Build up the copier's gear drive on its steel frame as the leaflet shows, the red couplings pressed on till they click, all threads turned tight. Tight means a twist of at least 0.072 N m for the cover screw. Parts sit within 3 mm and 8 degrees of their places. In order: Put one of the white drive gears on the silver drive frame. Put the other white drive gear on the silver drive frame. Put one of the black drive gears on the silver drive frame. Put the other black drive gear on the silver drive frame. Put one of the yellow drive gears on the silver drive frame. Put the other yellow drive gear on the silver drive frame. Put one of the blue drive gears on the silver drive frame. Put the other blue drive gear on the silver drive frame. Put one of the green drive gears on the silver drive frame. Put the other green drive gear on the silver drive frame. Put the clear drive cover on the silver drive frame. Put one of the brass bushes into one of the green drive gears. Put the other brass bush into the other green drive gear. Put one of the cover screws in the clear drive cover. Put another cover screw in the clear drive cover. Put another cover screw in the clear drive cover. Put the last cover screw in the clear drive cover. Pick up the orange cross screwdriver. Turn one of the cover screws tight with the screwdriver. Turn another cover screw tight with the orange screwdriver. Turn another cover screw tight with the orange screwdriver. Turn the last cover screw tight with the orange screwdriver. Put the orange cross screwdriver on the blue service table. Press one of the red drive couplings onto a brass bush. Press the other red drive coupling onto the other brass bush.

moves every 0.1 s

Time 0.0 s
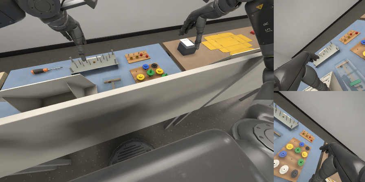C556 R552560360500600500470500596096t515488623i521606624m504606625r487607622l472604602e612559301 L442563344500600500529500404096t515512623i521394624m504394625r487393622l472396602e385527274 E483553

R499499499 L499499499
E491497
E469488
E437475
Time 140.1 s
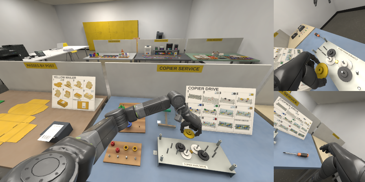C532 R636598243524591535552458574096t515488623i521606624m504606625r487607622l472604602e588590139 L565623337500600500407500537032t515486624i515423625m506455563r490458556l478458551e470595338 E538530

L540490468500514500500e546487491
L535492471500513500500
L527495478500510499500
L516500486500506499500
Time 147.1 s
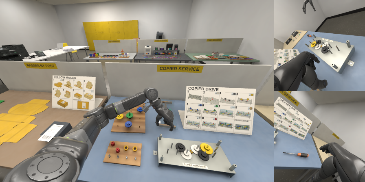C532 R636598243524591535552458574096t515488623i521606624m504606625r487607622l472604602e588591139 L530626353501600500414501552042t515492624i515414625m506456574r490460566l479461559e441594340 E538530

L450506528500499501500
L450506528
L449505529500499500500
L450505528
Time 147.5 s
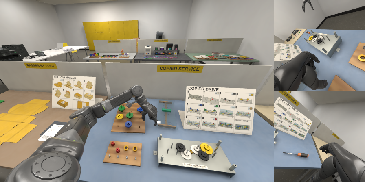C532 R636598243524591535552458574096t515488623i521606624m504606625r487607622l472604602e589591139 L510629365501600500414500550042t515492624i515414625m506456574r490460566l479461559e428591338 E538530

L449506528499498500500e474489495
L450506528e477488495
L449506529
L450505529
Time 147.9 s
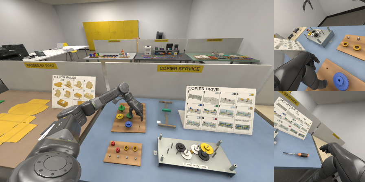C532 R636598243525591535552458574096t515488623i521606624m504606625r487607622l472604602e589591139 L489631376501600500413501549042t515492624i515414625m506456574r490460566l479461559e418587335 E538530

L450505528500499501500
L450506528
L450506528501499500500
L457506524501499500500
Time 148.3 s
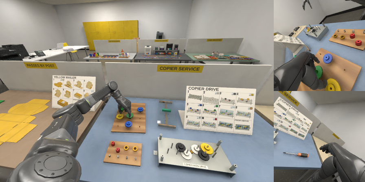C532 R636598243525591535552458574096t515488623i521606624m504606625r487607622l472604602e589591139 L468634388501600500412501548042t515492624i515414625m506456574r490460566l479461559e416585335 E538530

L468506518
L481507511
L492507505
L499505501
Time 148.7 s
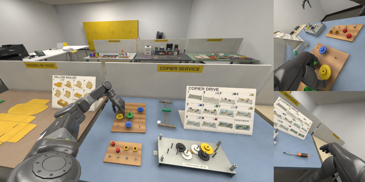C532 R637598243525591535552458574096t515488623i521606624m504606625r487607622l472604602e589591138 L459637393501600500412501547042t515492624i515414625m506456574r490460566l479461559e418585336 E538530

L501503500
hold
hold
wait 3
L502500500
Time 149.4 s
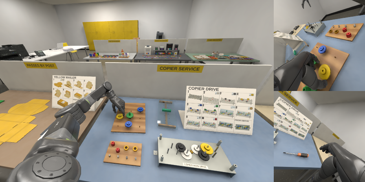C532 R636598243525591535552458574096t515488623i521606624m504606625r487607622l472604602e589591139 L459638393501600500412500547042t515492624i515414625m506456574r490460566l479461559e418585336 E538530

hold
hold
hold
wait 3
L501504500500499501500
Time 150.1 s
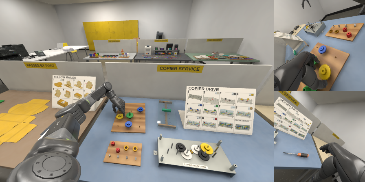C532 R636598243525591535552458574096t515488623i521606624m504606625r487607622l472604602e589591139 L459638393501600500412500547042t515492624i515414625m506456574r490460566l479461559e418585336 E538530

L501508500
L501511499
L501512500
L500510500
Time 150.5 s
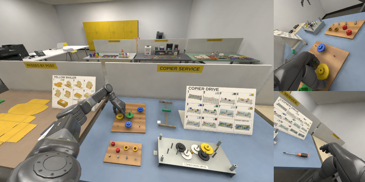C532 R636598243525591535552458574096t515488623i521606624m504606625r487607622l472604602e589591139 L459643393500600500411500546042t515492624i515414625m506456574r490460566l479461559e419587336 E538530

L500507500
hold
L501501500
hold
Lt500495500i500505500
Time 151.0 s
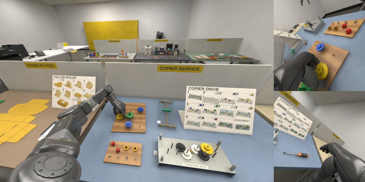C532 R636598243525591535552458574096t515488623i521606624m504606625r487607622l472604602e589591139 L459644393500600500412500547042t515492624i515414625m506456574r490460566l479461559e419587336 E538530

hold
Li500505500
Lt500497500i500505500
Lt500497500i500505500
Lt500498500i500503500
Lt501492499i501508499m500500498r500500498l500500498
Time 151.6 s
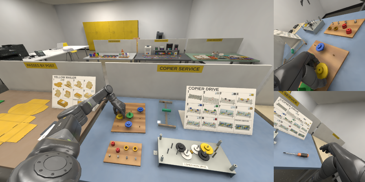C532 R636598243525591535552458574096t515488623i521606624m504606625r487607622l472604602e589591139 L459644393500600500411500547034t515488625i515421626m506456574r490460566l479461559e419587336 E538530

Lt501485498i501514498m500500497r500500497l501500497
Lt501485498i502515498m500500497r500500497
Lt501483498i502517498m500500497r500500497l501499497
Li502517497m500500497r500500497
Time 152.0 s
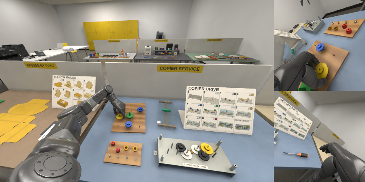C532 R636598243525591535552458574096t515488623i521606624m504606625r487607622l472604602e589591138 L459644393500600500411500547032t515486624i515422625m506456571r490460562l479461556e419587336 E538530

Lm500500497r500500497l500500498
Lm500500497r500499497l500500498
L500499500
L500494500m500500497r500499497l500499498
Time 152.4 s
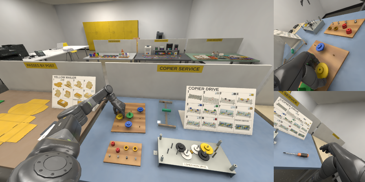C532 R636598243525591535552458574096t515488623i521606624m504606625r487607622l472604602e589591138 L459644393500600500411500547032t515486624i515422625m506456567r490459559l479460553e419587336 E538530

L501487499
L504478497m500500497r500499498l500499498
L509473493
L520476483499501500500e486491496
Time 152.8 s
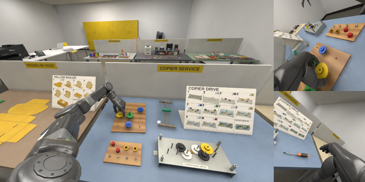C532 R637598243525591535552458574096t515488623i521606624m504606625r487607622l472604602e589591138 L461637392500600500411500547032t515487624i515422625m506456564r490458556l478459551e417585335 E538530

L531484473t501482497m500499499r499499499l500499500
L539489466500501500500
L543491464500501500500
L544492463500502500500
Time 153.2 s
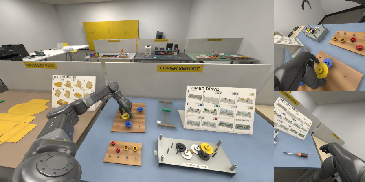C532 R636597243525591535552458574096t515488623i521606624m504606625r487607622l472604602e589590139 L475631379499600500412499548033t515486624i515422625m506455563r490457556l478458551e411584333 E538530

L544492463
L543491463499501499500
L543492463499501499500
L543492463499502500500
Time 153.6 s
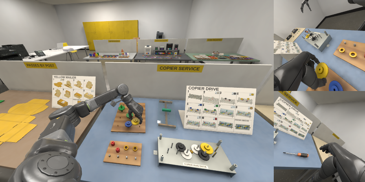C532 R636597243525591535552458574096t515488623i521606624m504606625r487607622l472604602e589590139 L493628364499600500413499550033t515486624i515422625m506455563r490457556l478458551e413586333 E538530

L543492464e517506506
L543491464500502499500
L543492464
L543492463
